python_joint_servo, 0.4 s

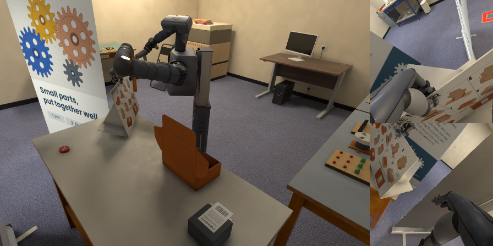R joints 23 138 -36 135 -10 23 117, 359 -331 1082, 11 8 -99, 81 57 14, 96, tips 15 -12 123, 21 106 124, 4 106 126, -12 107 121, -28 101 104. L joints 109 37 -89 122 84 -89 82, 437 82 1090, -18 1 -98, -98 6 18, 0, tips 15 -37 124, 22 -49 125, 3 -49 125, -13 -50 121, -27 -51 108. Torso joints 688. Base. Camera 96 1446 1559, -6 -87 -49, -100 5 3
right.servo_j([0.394, 2.416, -0.630, 2.363, -0.179, 0.396, 2.047])
right.gripper.move(0.096)
right.move_thumb(0.015, -0.012, 0.123)
right.move_index(0.021, 0.106, 0.124)
right.move_middle(0.004, 0.106, 0.126)
right.move_ring(-0.012, 0.107, 0.121)
right.move_little(-0.028, 0.101, 0.104)
left.servo_j([1.910, 0.646, -1.549, 2.137, 1.457, -1.552, 1.432])
left.gripper.move(0.000)
left.move_thumb(0.015, -0.037, 0.124)
left.move_index(0.022, -0.049, 0.125)
left.move_middle(0.003, -0.049, 0.125)
left.move_ring(-0.013, -0.050, 0.121)
left.move_little(-0.027, -0.051, 0.108)
torso.move(0.688)
base.move(0.000, 0.000, 0.000)

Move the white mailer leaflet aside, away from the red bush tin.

right.servo_j([0.396, 2.416, -0.631, 2.364, -0.179, 0.396, 2.046])
right.move_index(0.021, 0.105, 0.125)
right.move_ring(-0.012, 0.106, 0.121)
right.move_little(-0.028, 0.104, 0.102)
left.servo_j([1.860, 0.625, -1.575, 2.042, 1.409, -1.515, 1.363])
left.move_thumb(0.018, -0.068, 0.109)
left.move_index(0.019, -0.031, 0.117)
left.move_middle(0.005, -0.039, 0.119)
left.move_ring(-0.012, -0.048, 0.120)
